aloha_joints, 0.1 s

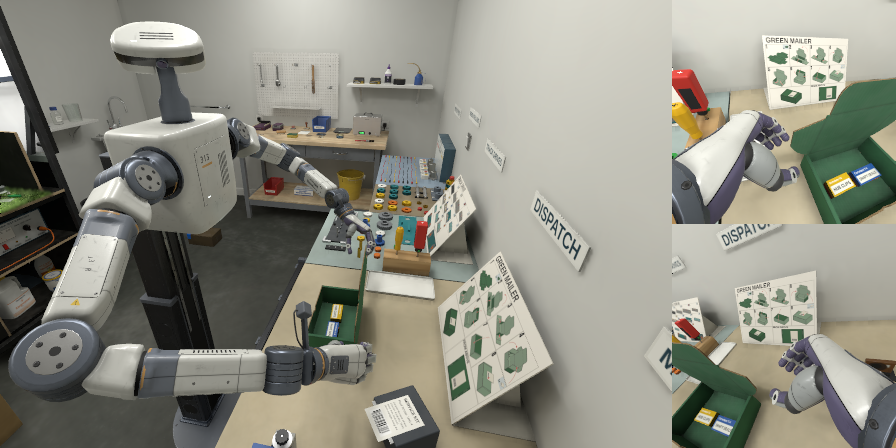R joints 25 63 -47 94 115 -24 4, 542 -245 213, -1 79 -62, 100 1 0, 36, tips 15 21 124, 21 73 125, 4 72 125, -13 73 122, -27 75 109. L joints 26 63 -53 106 64 -23 48, 509 204 183, -1 -65 -76, -100 1 0, 43, tips 15 -18 124, 22 -75 125, 4 -76 125, -12 -76 122, -27 -78 110. Torso joints 883. Base. Camera 592 -765 812, -15 87 -47, 98 17 1
[0.447, 1.092, -0.933, 1.851, 1.120, -0.398, 0.837, 0.44, 0.015, -0.018, 0.124, 0.022, -0.075, 0.125, 0.004, -0.076, 0.125, -0.012, -0.076, 0.122, -0.027, -0.078, 0.110, 0.441, 1.096, -0.827, 1.649, 2.006, -0.426, 0.076, 0.38, 0.015, 0.021, 0.124, 0.021, 0.073, 0.125, 0.004, 0.072, 0.125, -0.013, 0.073, 0.122, -0.027, 0.075, 0.109, 0.883, 0.000, 0.000, 0.000]

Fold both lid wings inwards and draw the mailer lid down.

[0.478, 1.085, -0.927, 1.737, 1.633, -0.336, 0.418, 0.44, 0.015, -0.018, 0.124, 0.022, -0.075, 0.125, 0.004, -0.075, 0.125, -0.012, -0.076, 0.122, -0.027, -0.078, 0.110, 0.458, 1.085, -0.857, 1.661, 1.965, -0.402, 0.117, 0.38, 0.015, 0.021, 0.124, 0.021, 0.073, 0.125, 0.004, 0.073, 0.125, -0.013, 0.072, 0.121, -0.027, 0.075, 0.109, 0.883, 0.000, 0.000, 0.000]
